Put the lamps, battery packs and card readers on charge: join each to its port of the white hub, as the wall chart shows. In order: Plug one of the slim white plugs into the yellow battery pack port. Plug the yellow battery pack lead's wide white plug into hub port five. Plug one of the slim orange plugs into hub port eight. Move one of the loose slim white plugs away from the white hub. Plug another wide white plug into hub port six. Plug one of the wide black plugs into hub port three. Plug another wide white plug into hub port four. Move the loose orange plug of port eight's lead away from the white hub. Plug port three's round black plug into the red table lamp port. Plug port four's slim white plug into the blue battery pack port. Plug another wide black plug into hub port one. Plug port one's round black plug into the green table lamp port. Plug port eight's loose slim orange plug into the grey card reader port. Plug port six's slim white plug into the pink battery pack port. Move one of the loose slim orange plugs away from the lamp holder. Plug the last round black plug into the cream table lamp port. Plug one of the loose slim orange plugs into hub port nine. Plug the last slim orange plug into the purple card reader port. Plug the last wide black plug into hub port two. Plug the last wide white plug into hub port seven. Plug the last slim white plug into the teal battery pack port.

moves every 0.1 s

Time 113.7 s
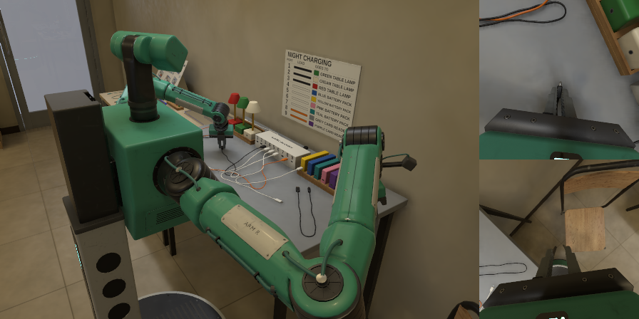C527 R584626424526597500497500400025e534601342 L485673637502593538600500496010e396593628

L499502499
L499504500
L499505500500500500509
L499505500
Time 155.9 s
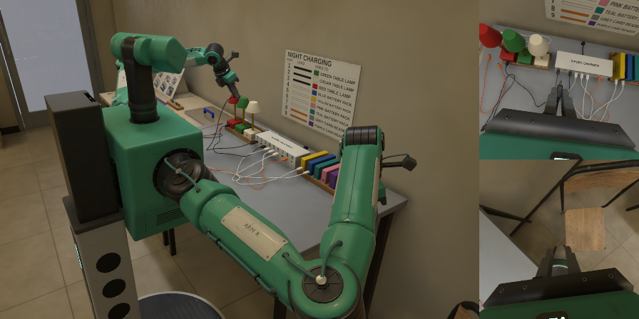C527 R583626424526597500497500400025e534602343 L501608626542587527553500415010e388577624

L472529543
L473531543
L473533543
L474534541
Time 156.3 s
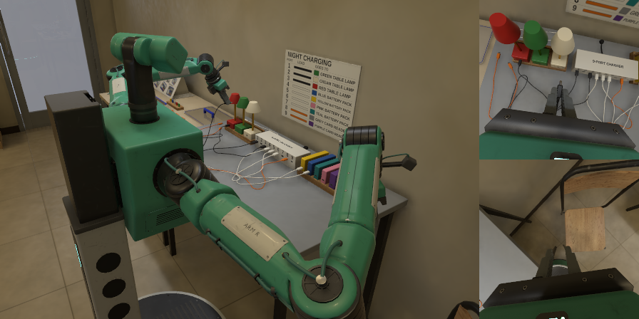C527 R583626424526597500498500400025e534602343 L491621645542587527554500416010e377589623

L478537539
L484540536
L494544530e499505500
L501549525500500500500
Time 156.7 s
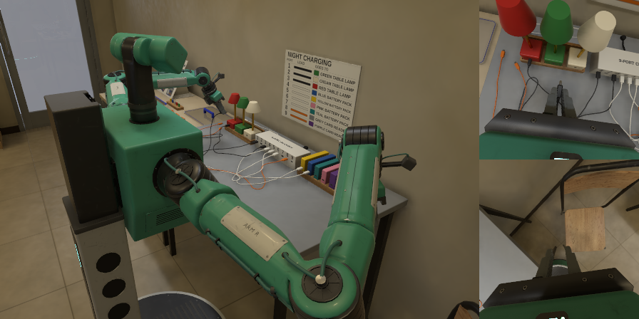C527 R583626424526597500497500400025e534602343 L486639660542587527554500416010e372595622

L507551521
L510550518
L512544515
L512536512
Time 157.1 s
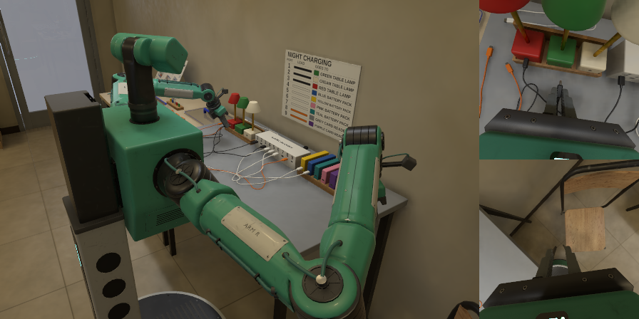C527 R583626424526597500498500400025e534602343 L491660667542587527554500416010e378596624

L511525508e519498506
L509515505
L505506502
L502502500
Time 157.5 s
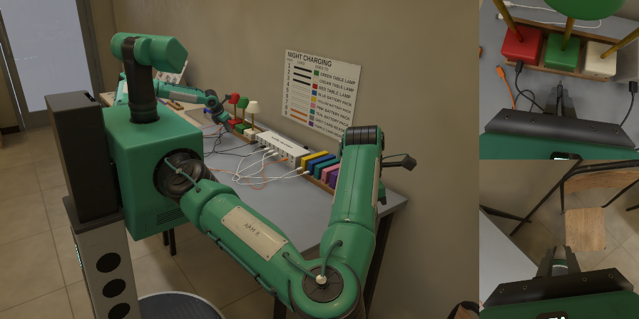C527 R583626424526597500498500400025e534602343 L494666669542587527554500416010e384595626

hold
hold
L502501503500501500500
L505503507
L508503509
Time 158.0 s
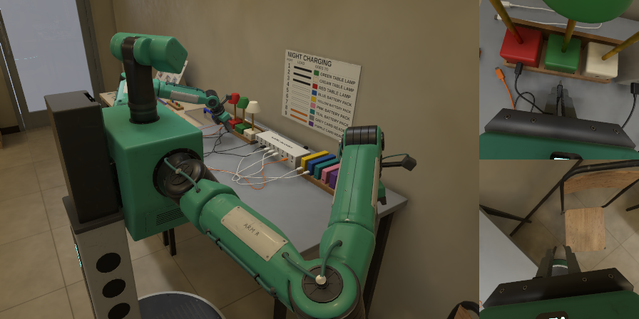C527 R583626424526597500497500400025e534602343 L495667671542587526553500415010e386595626

L509502510
L508501508
L507500505
L507498504
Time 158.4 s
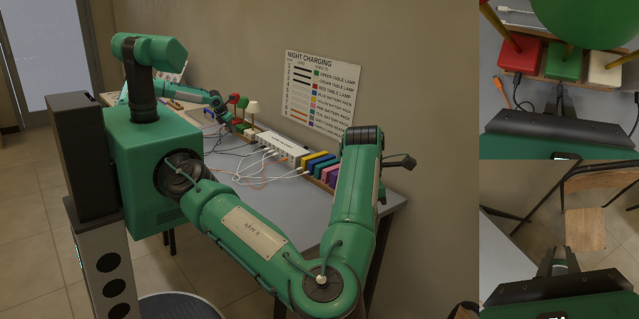C527 R583626424526597500497500400025e534602343 L499668674543587526553500415010e391595627

L507499505
L508500506
L509500506500500499500
L509500506
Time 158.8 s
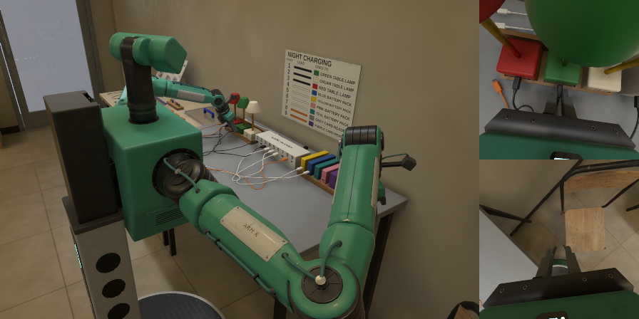C527 R583626424526597500498500400025e534602343 L501667676542587526553499415010e394595628

L507500505
hold
hold
L503500502
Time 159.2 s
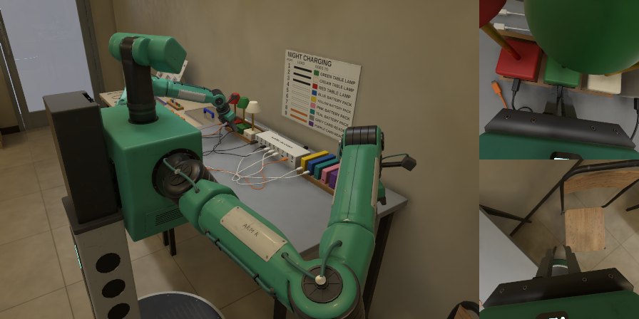C527 R583626424526597500498500400025e534602343 L501667676542587525553499415010e395595628

L500500500
L498499498e499497500
L498499498
L498499498
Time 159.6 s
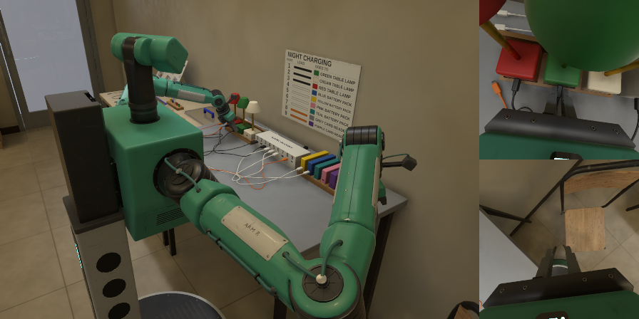C527 R584626424526597499497500400025e534602343 L501667676543586526553499415010e394594628

hold
hold
L499499498500501500510
L498499498500500500507
hold
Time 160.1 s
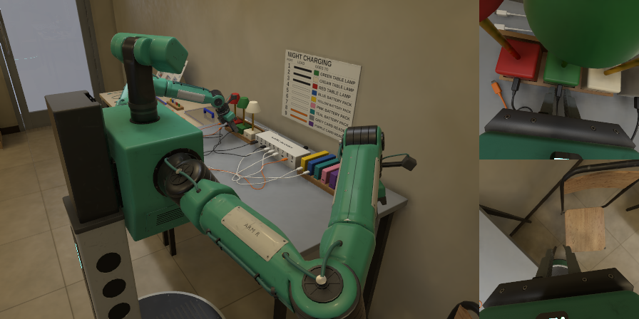C527 R583626424526597500497500400025e534602342 L501667676543586526553499415017e393594628

L498495499
L498491498500501500500
L496484494500503500500
L494480490500506500500
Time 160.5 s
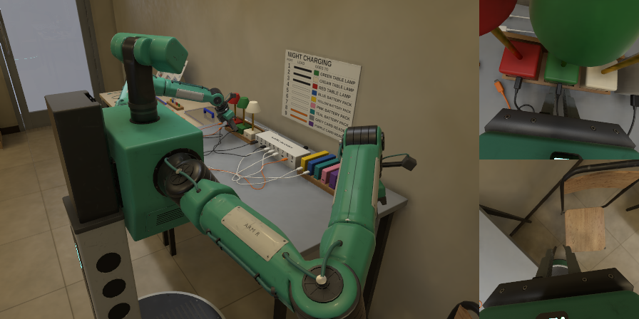C527 R584626424526597500497500400025e534602343 L500664675543586526552499415017e391594627

L492479485500512500500
L492483479500519500500
L493489473499527500500
L493495470499532500500
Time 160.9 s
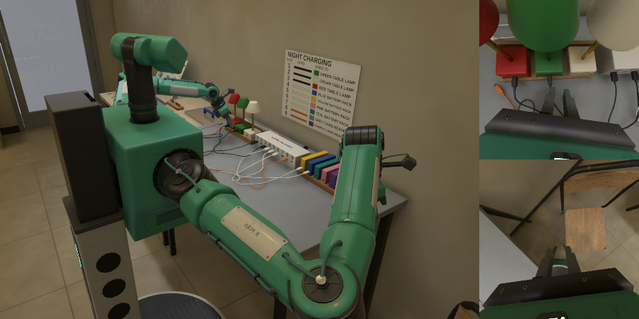C527 R583626424526597500497500400025e534602343 L497657667548587514528499404017e384595626

L493498468500535500500
L493500467500536500503e496503499
L492499467500536500500e500499500
L492499467499536500500
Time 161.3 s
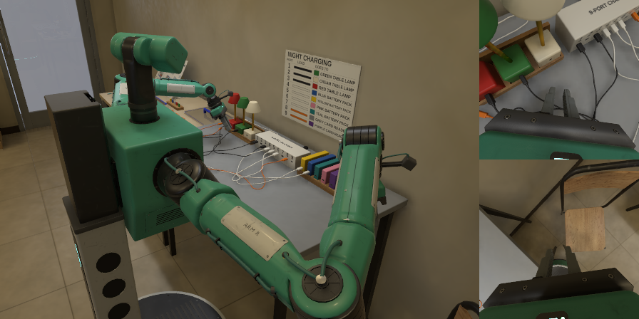C527 R583626424526597500497500400025e534602343 L494657654549587489478500402017e381597625

L491499467499536500500
L491500467500536499500
L490499468500536499500
L490499468500536500500
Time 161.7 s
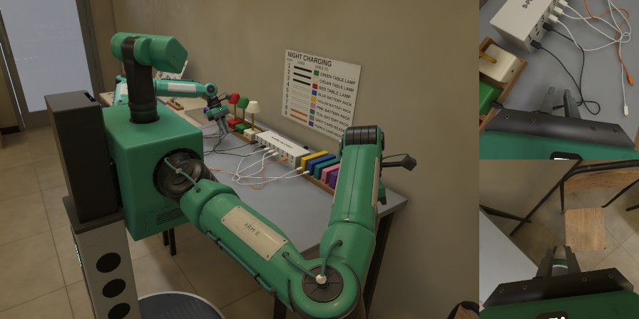C527 R583626424526597500497500400025e534602343 L490657640537586466433500426020e382598626

L489499469499536500500e515497504
L489499468499536500500e516495504
L489499470500536500500
L488499470500536500500
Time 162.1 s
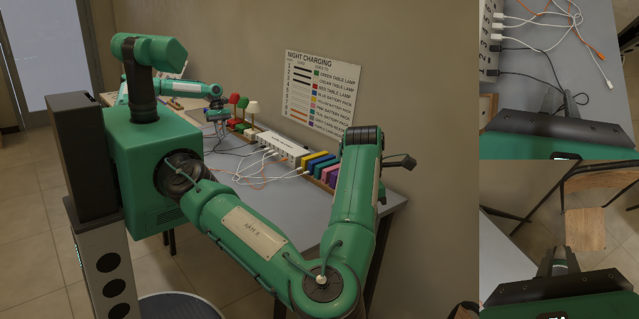C527 R583626424526597500497500400025e534602343 L485657627516586452405500469020e388597627

L488500471500536500500
L488500472500536500503
L488499473500536500500e518494503
L488499473500535500500
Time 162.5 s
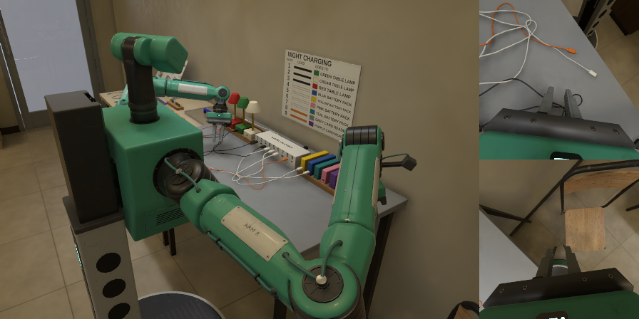C527 R583626424526597500497500400025e534602343 L480658616490587451402500521023e394596628

L489499473500535500500
L489500474500536500500
L489499475500536500500e520496502
L489499475500535500500e521493501
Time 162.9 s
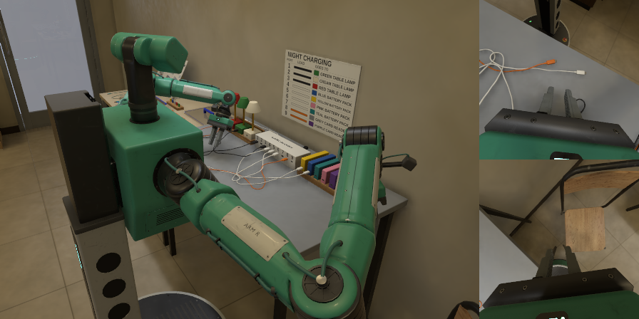C527 R584626424526597500497500400025e534602342 L475658605467587463426500567023e401594629

L489499475500535500500
L490499475500536500500
L491499476499535501500
L492500477499535501503e523495500
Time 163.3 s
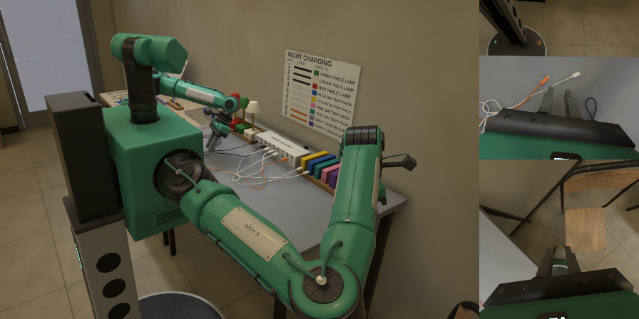C527 R583626424526597500497500400025e534602343 L471658595453587484468500595023e408593629

L492501478500534500500e522494499
L493501479500532499500
L494505482500527500500
L496509486500521500500
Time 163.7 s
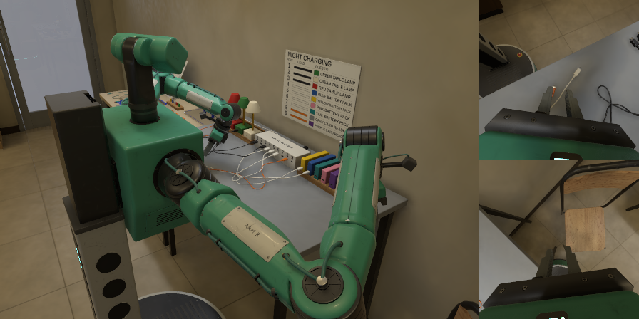C527 R583626424526597500497500400025e534602343 L468659586451587507514500599026e416591628

L497511491499513500500
L498510495499507500500
L498506498
L499503500
